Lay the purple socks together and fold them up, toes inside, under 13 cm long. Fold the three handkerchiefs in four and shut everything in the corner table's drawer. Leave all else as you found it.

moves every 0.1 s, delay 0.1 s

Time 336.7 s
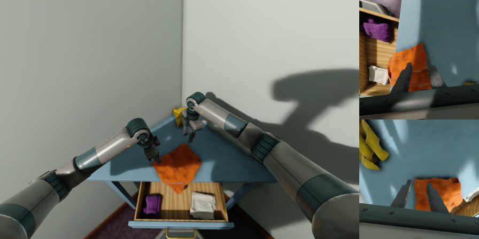C548 R511683380490599494548500412043e577617323 L473680349517598509458499591040e394632295 E500549

R495499505 L494501505500490498500
L497500502500494499500
L498499501
R500499500
hold
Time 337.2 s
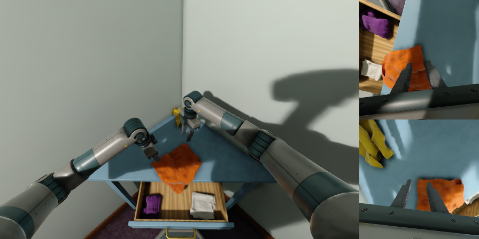C548 R510683382491599494550500414043e575615324 L471680351518598510449500586040e393633294 E500549

hold
hold
hold
L501499499
L502499499
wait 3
R500502498500498500497 L499503499499499501500
R498505497500496500500 L496507499
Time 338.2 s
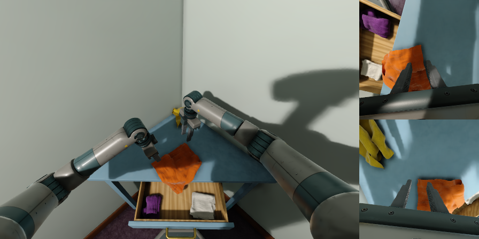C548 R510683382491599494550500414040e575615324 L471680351518598510449500586040e393633294 E500549

R496510496499494500500e489503500 L493514498497498502500
R494515496498492500497e485504500 L490519498497497503496
R493519495498490500500 L488524498496496503500
R492521495498489499500 L487526498496496503500
R493521495498491499500 L489526498496496503500
